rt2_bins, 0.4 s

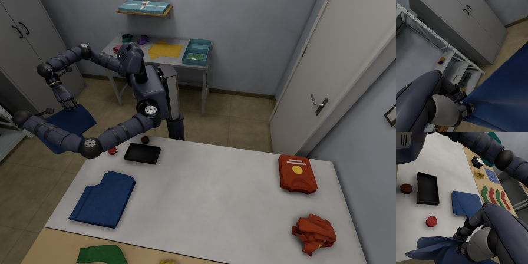R 459 -53 1152, 0 0 -100, -36 93 0, 2, tips 8 33 125, 21 47 124, 5 53 126, -13 48 122, -28 49 110. L 668 29 1152, 26 -17 -95, -35 90 -26, 0, tips 25 -40 124, 22 -58 128, 4 -50 125, -12 -48 122, -28 -49 109. Base. Camera 129 965 1908, -27 -57 -78, -91 41 2

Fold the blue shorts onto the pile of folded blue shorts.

0 128 128 128 128 128 128 255 128 128 128 128 128 128 128 128 128 128 128 128 128 128 128 127 128 128 128 128 127 255 128 127 127 128 128 128 128 129 128 128 128 128 128 128 128 139 129 178
